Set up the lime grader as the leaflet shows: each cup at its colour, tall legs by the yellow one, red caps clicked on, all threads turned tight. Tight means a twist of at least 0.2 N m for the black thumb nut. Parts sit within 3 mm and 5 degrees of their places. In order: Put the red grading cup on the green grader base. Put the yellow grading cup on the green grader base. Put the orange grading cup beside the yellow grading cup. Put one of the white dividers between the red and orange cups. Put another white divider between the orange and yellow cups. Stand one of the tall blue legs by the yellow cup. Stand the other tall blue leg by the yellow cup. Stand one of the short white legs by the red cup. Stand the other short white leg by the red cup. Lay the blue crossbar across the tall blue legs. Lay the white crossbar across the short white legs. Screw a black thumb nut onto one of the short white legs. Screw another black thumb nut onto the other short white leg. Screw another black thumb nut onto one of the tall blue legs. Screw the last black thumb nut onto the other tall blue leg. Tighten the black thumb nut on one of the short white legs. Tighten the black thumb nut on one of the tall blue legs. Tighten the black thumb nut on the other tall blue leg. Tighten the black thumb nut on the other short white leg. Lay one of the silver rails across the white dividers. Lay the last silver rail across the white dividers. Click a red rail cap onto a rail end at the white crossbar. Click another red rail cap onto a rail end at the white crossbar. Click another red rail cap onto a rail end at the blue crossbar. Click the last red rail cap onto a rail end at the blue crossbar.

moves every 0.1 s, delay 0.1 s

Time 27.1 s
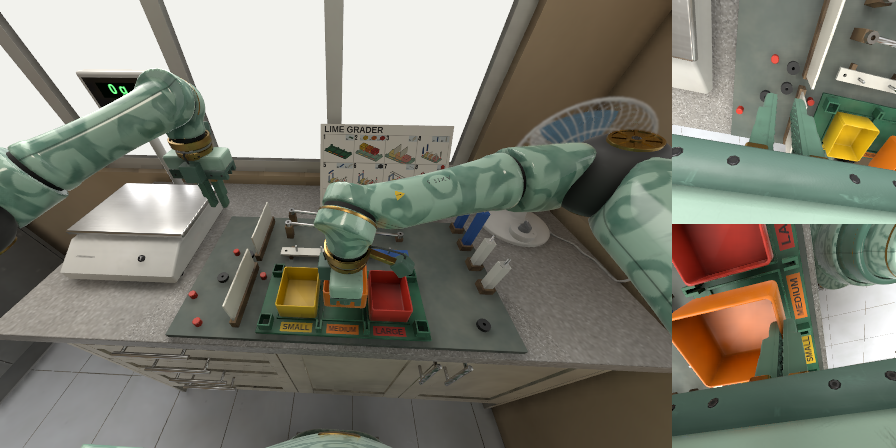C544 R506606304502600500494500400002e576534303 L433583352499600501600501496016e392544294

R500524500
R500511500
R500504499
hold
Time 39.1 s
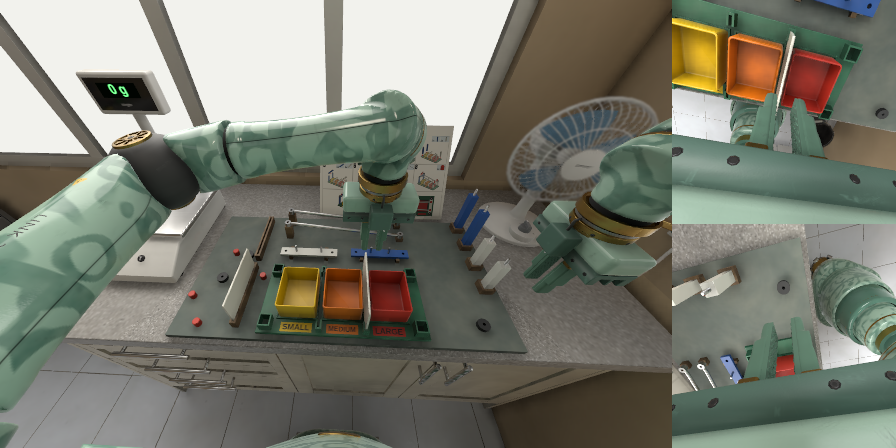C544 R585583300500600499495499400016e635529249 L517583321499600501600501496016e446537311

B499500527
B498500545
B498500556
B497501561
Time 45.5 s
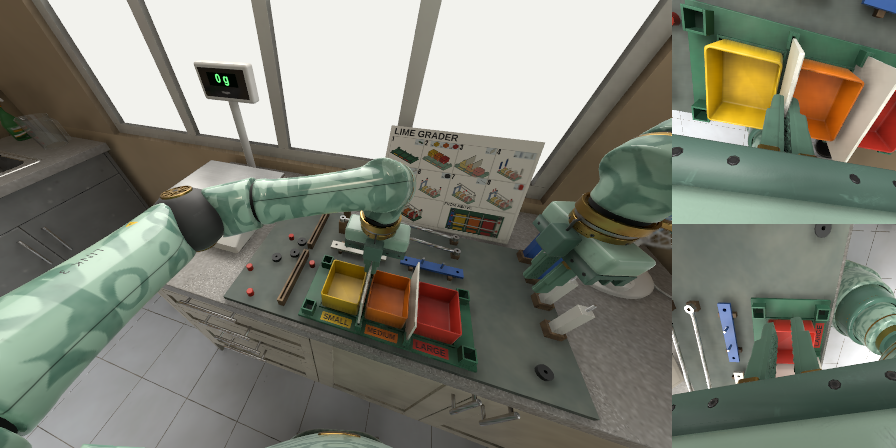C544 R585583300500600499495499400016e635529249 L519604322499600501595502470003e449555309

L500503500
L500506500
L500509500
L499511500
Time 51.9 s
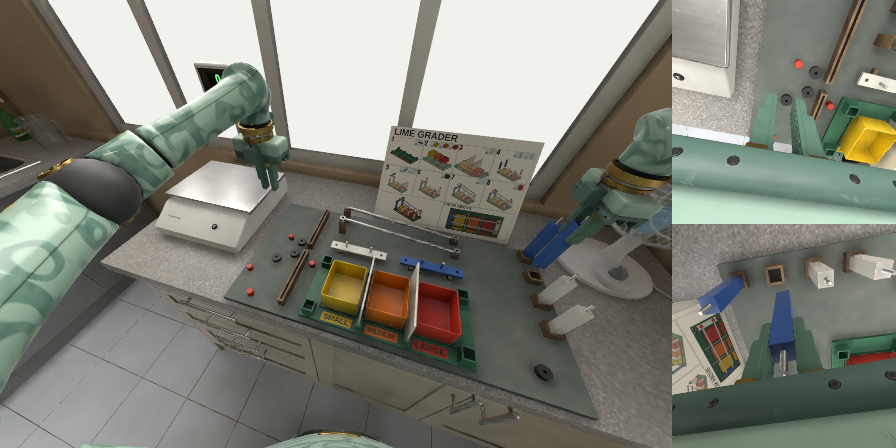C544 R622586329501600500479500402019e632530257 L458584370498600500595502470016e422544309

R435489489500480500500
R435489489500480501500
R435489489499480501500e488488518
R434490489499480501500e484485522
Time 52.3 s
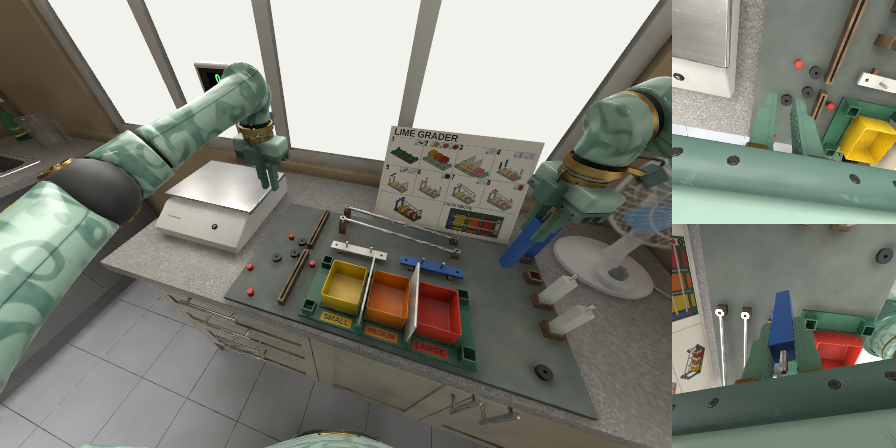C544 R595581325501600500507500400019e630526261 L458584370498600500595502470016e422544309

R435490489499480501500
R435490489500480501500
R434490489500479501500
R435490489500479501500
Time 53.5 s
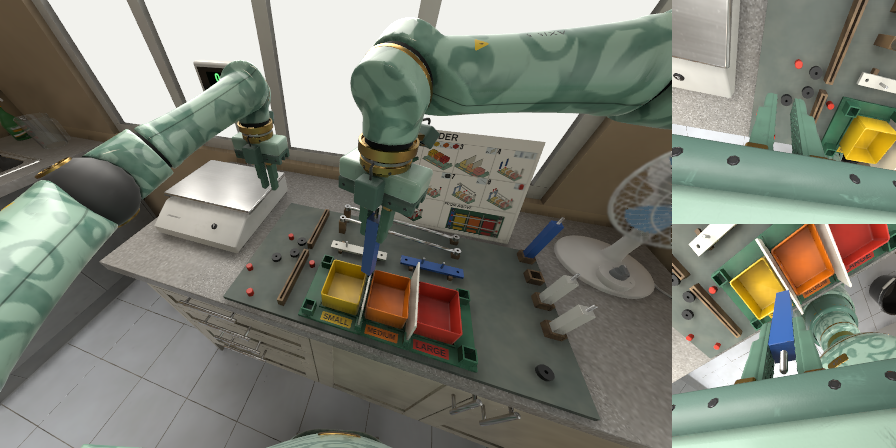C544 R514568314501600499582499442019e586510295 L458583369498600500595502470016e422544309

R439495490500481501500
R447505491500484501500
R463524494500488501500
R479541496500493501500
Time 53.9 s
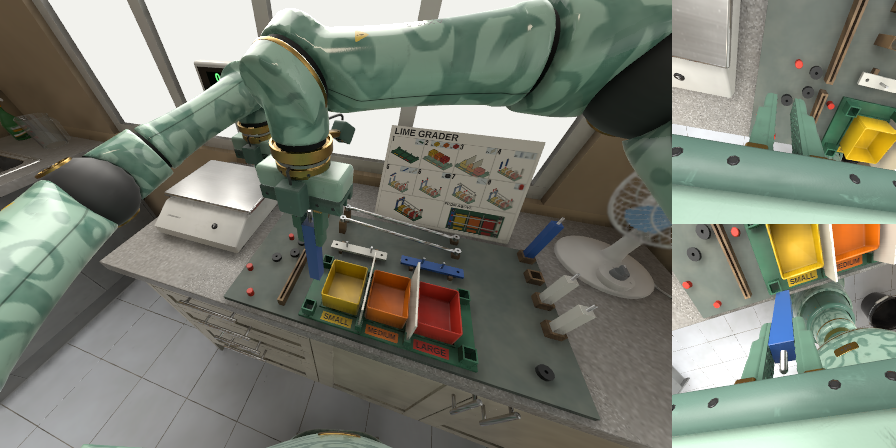C544 R490568310501600499594499465019e563508298 L458583369498600500595502470016e423544309

R491552498
R497553499
R499541499500500501500
R500526498
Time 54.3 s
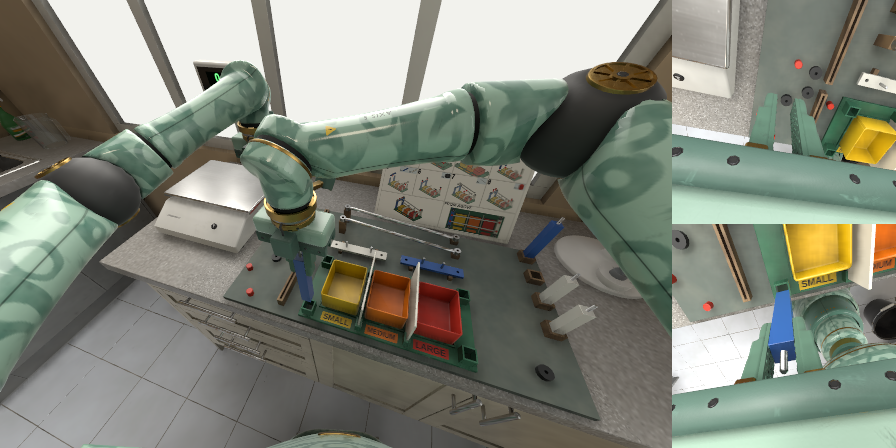C544 R487589310501600499595499468019e557520302 L458583369498600500595502470016e422544309

R500512499
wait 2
R500499499
hold
R500500500
R499502500500499500500
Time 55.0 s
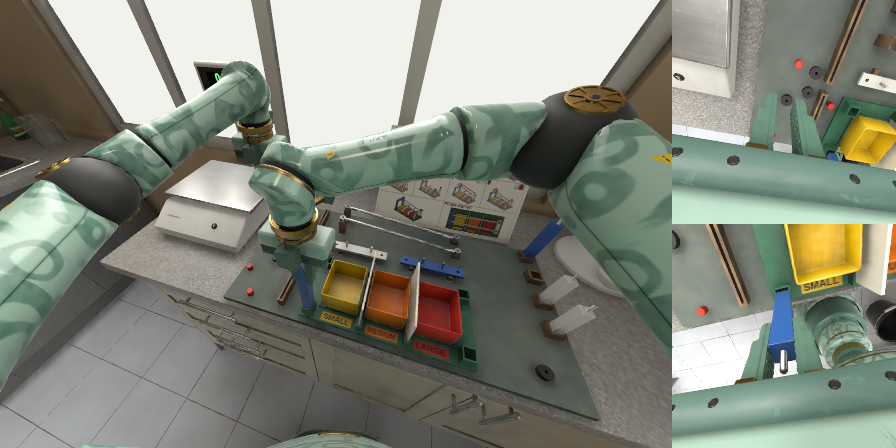C544 R487594310500600500595499468019e557524303 L458583369498600500595502470016e423544309

R499507500
R500510500
R500511500
R500512499
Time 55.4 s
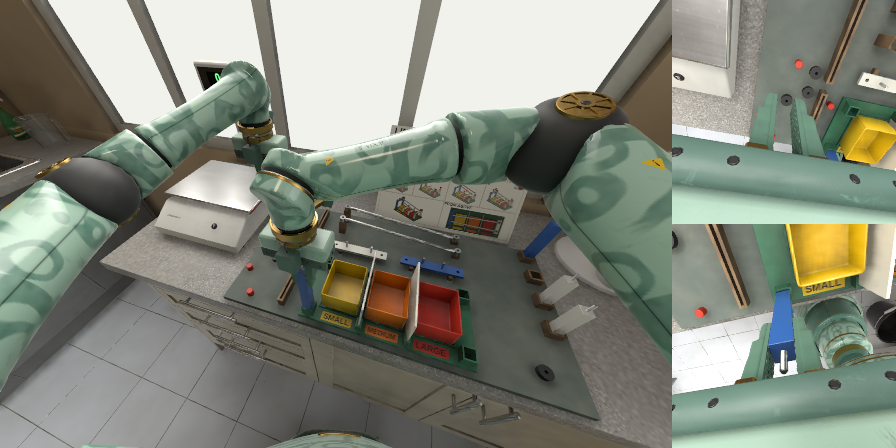C544 R487596310501600500595499469019e556526304 L458583369498600500595502470016e423544309

R500511499
R500509499
R500505499
hold
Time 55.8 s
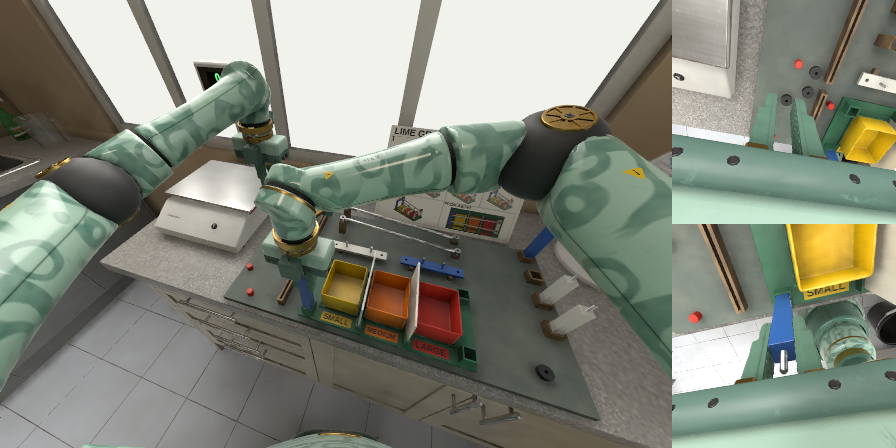C544 R487601310501600500595499469019e556528304 L458583369498600500595502470016e422544309

hold
R500500499500500500513
hold
hold
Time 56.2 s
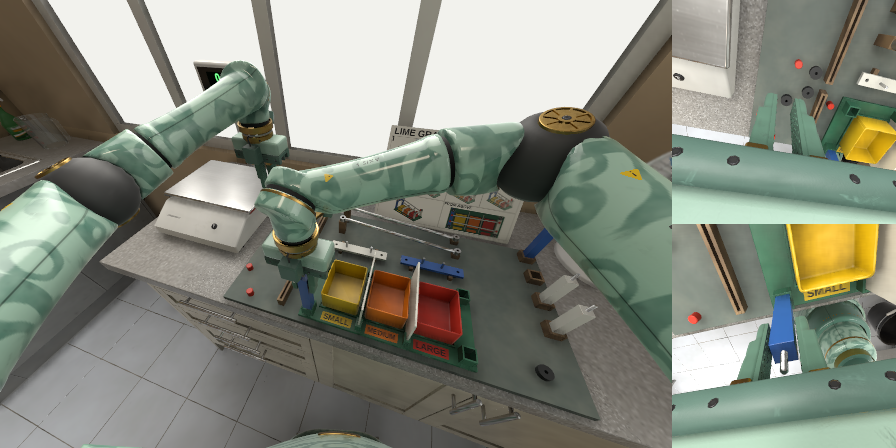C544 R487602310501600500595499469033e556529304 L458583369498600500595502470016e422544309

hold
R500494500 L496499501
R500484500 L490498503
R501470500500500500508 L479497507
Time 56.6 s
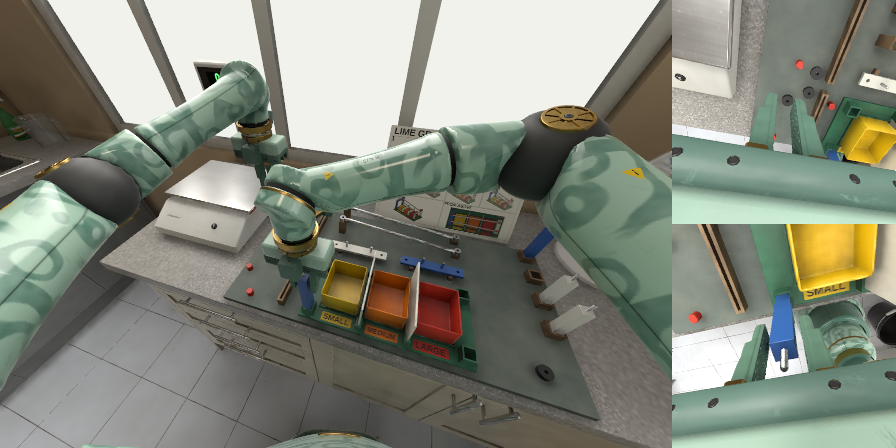C544 R486600310501600500595499469032e556528304 L457583370498600500595502470016e422544309

R503456500500501500500 L467496511
R513454502500504500500 L461495513
R528464506500508500500 L460494513
R545479511500513500500 L466495511
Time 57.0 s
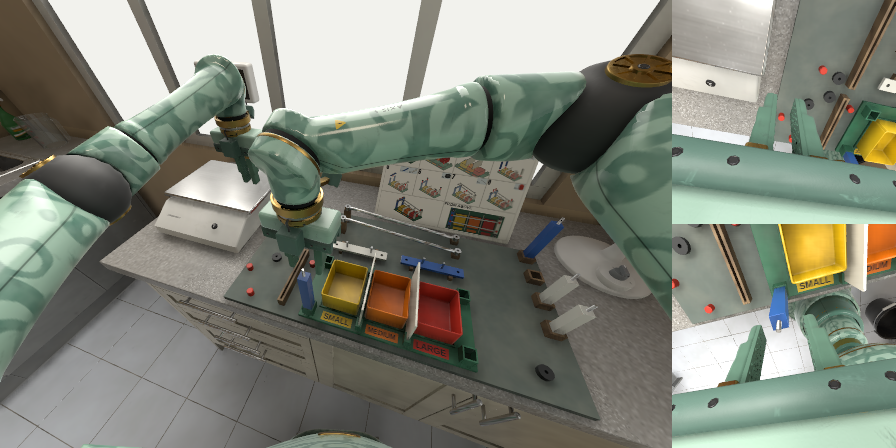C544 R490583311500600500594500466040e560518302 L443582375499600500595501470016e421542308

R558493514500517500500e553500494 L477497507501500500500
R564501515499519500500 L488498504
R566504516499520499500
R565504516500520499500
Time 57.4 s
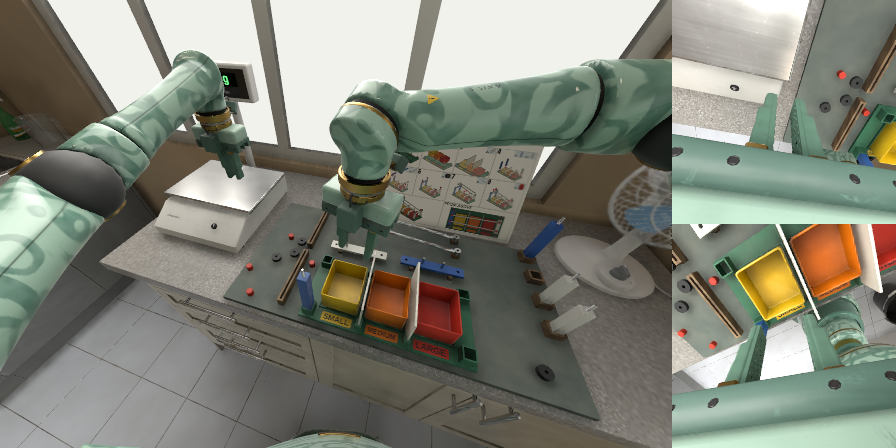C544 R514580317499600500583501444040e581517299 L434580377499600500595501470016e419541308

R565504515500520499500
R565504516500520499500
R566504516499520499500
R566503516500520499500
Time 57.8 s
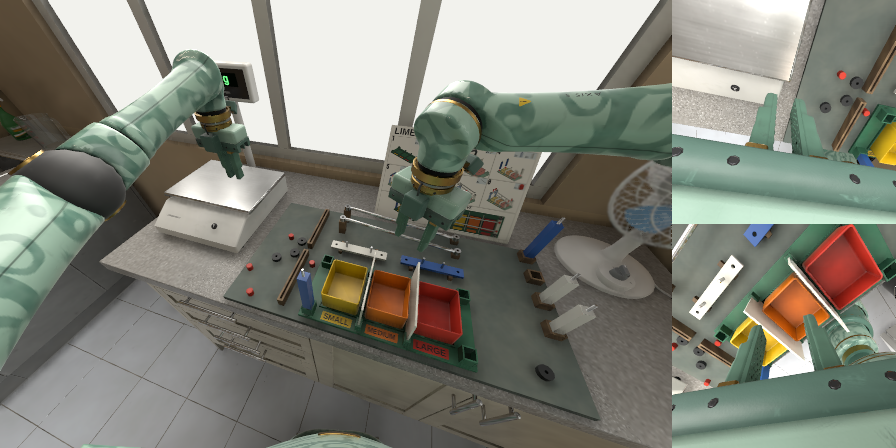C544 R542582323499600500563500422040e602518290 L434580377499600501595501470016e419541308

R566503516500520499500
R566504516500520499500
R566504517500519499500
R566504517500520499500
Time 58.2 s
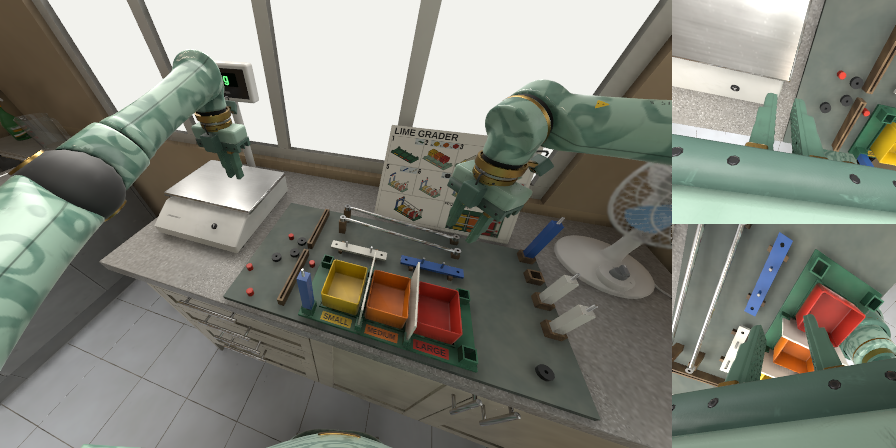C544 R569583330499600500538500408040e617521278 L434580377499600501595501470016e419541308

R567504517500520499500
R566504516500520499500
R566504516500520498500
R566504516500519498500
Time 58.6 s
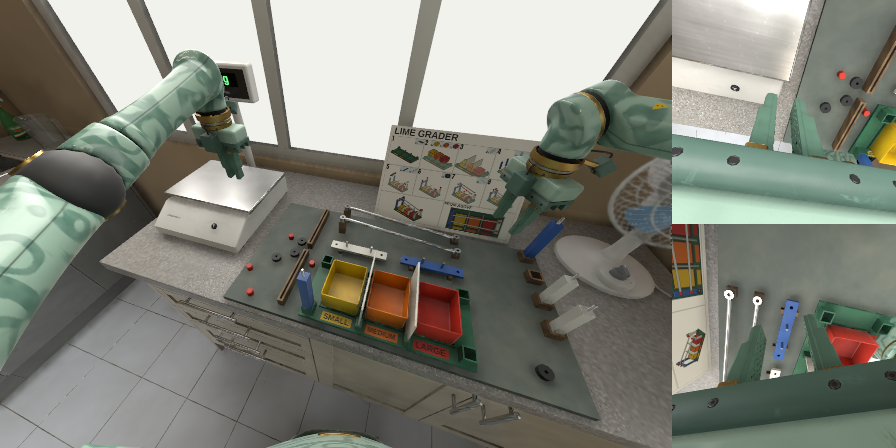C544 R597585336499600499510499401040e624524271 L434580377499600501595501470016e419541308

R567504517500520499500
R565504516500520499500
R562504515500518499500
R551503512501515498500
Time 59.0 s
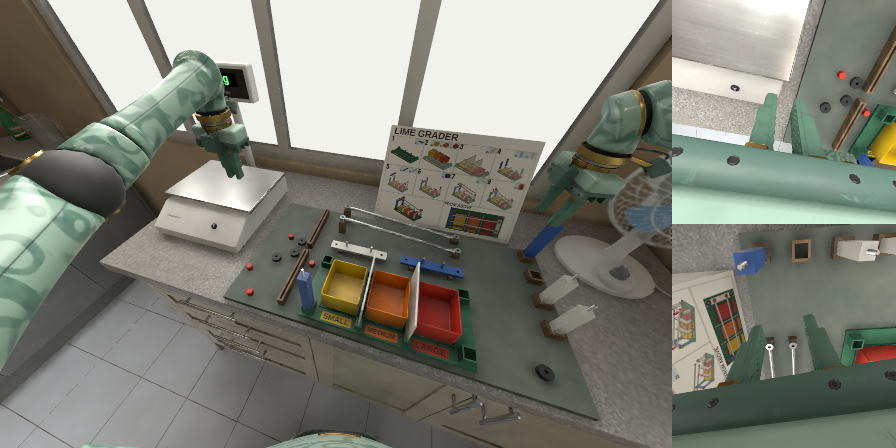C544 R624586343499600499482499402040e624527271 L434580377499600501595501470016e419541308

R535502508501511498500
R520501504
R509501501500502499500
hold
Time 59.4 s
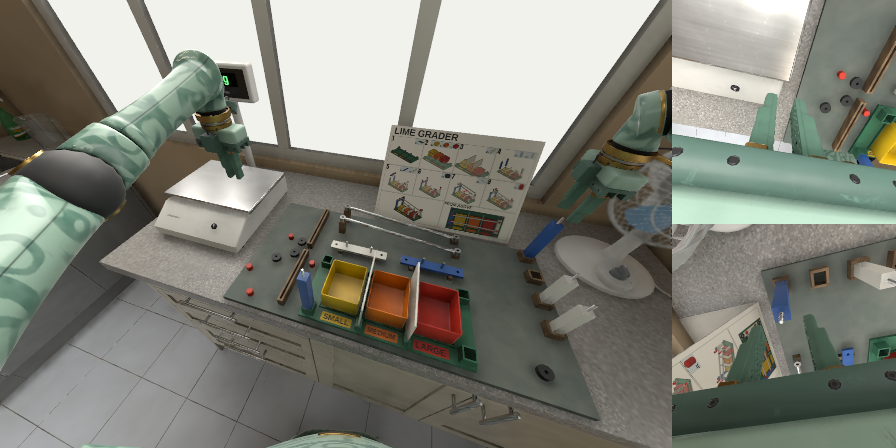C544 R637587346500600499470499405040e621528275 L434580377499600501595501470016e419541308

R500500500
hold
R500503500
R500510500
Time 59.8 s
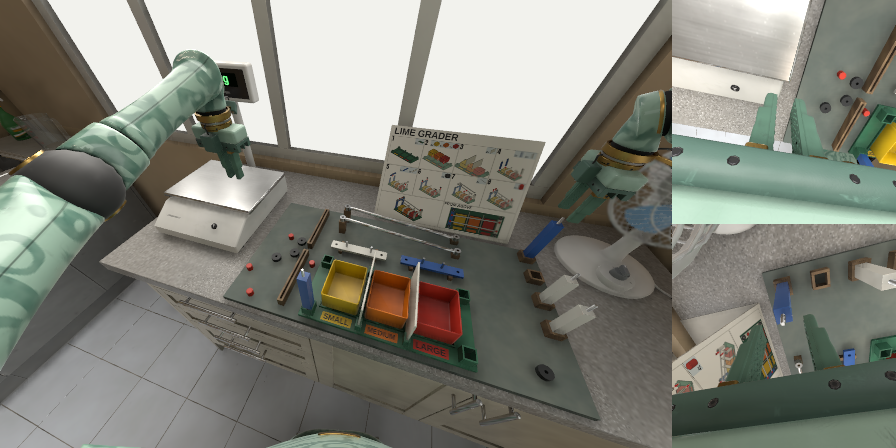C544 R637587346500600499469499405040e621529276 L434580377499600501595501470016e419541308

R500518500
R500523501500501500500
R500525500
R500524500
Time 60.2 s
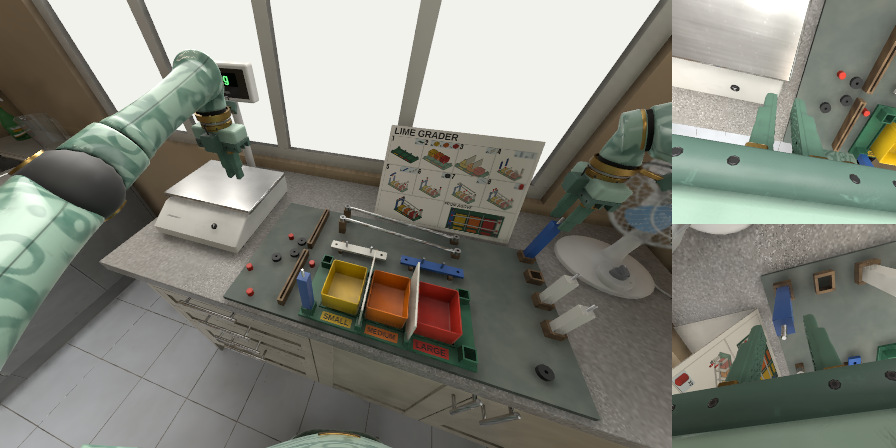C544 R637595346500600499469499405040e621532276 L434580377499600501595501470016e419541308

R500521500
R500517500
R499511499
hold
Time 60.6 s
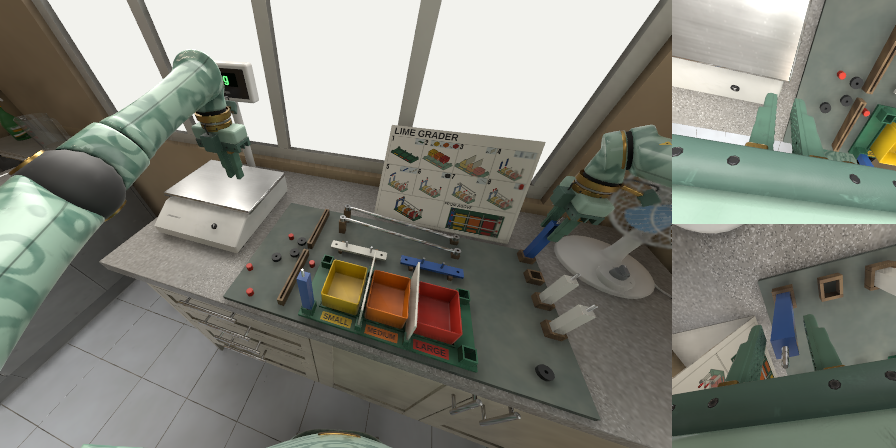C544 R637604346501600499469499405040e621537277 L434580377499600501595501470016e419541308

hold
hold
R500499500500500500460
hold
hold
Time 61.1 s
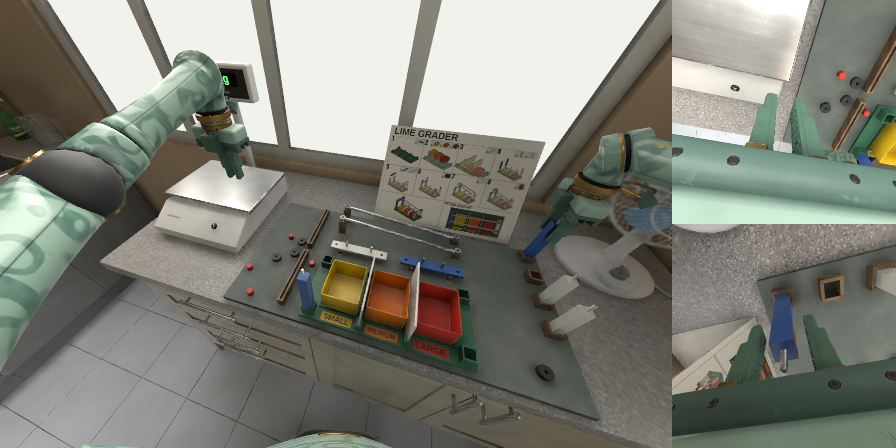C544 R637604346501600499469499405040e621537277 L434580377499600501595501470016e419541308

hold
hold
hold
hold
hold
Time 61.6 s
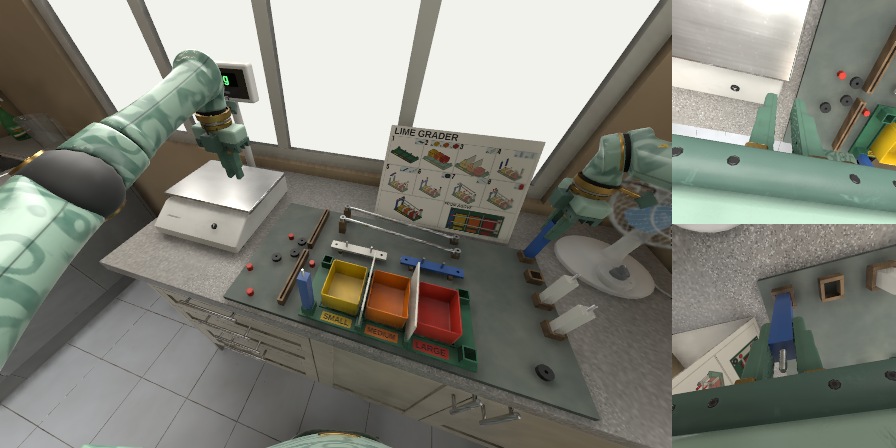C544 R637604346500600499469499405019e621537277 L434580377499600501595501470016e419541308

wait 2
R500494499
R500487499
R498477499
R494469499
